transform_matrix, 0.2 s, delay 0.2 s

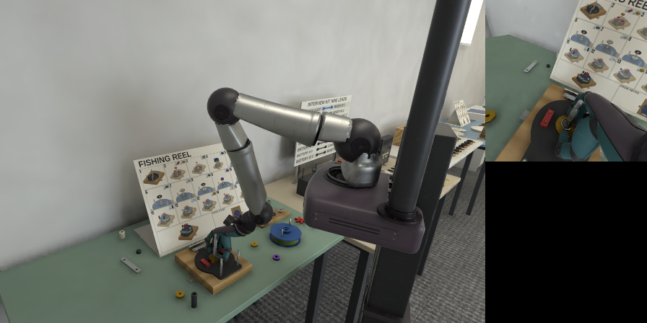R 435 56 46, 13 32 -94, 93 -38 0, 18, tips 17 24 106, 17 70 107, 7 44 71, -10 41 61, -21 39 57. Base. Camera 17 857 732, 36 -86 -35, -91 -41 6
matrix: 0.355 0.926 0.130 0.435 0.867 -0.378 0.324 0.056 0.349 -0.003 -0.937 0.046; gripper: 0.018; thumb: 0.017 0.024 0.106; index: 0.017 0.070 0.107; middle: 0.007 0.044 0.071; ring: -0.010 0.041 0.061; little: -0.021 0.039 0.057
base: 0.000 0.000 0.000

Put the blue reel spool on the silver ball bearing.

matrix: 0.355 0.926 0.130 0.435 0.868 -0.378 0.323 0.056 0.348 -0.002 -0.937 0.118; gripper: 0.017; middle: 0.007 0.043 0.074; ring: -0.010 0.041 0.064; little: -0.021 0.039 0.059
